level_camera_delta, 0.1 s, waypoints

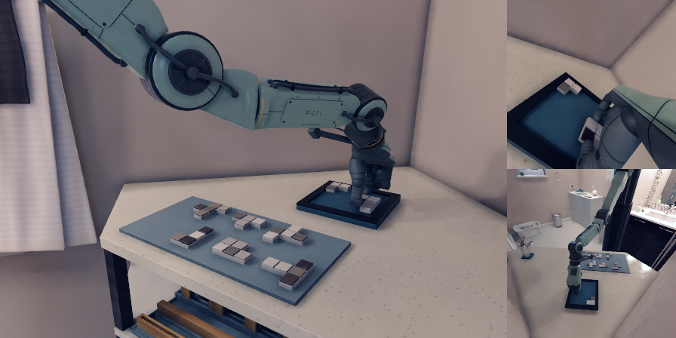R 251 332 793, 1 100 -1, 56 0 83, 26, tips 22 25 130, 23 87 131, 8 54 76, -13 52 68. Base. Camera 362, 0 31 95, 100 1 0

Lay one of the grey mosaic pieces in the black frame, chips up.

R500511497500499499485t501513497i502488496m500499500r500499500 B500500500
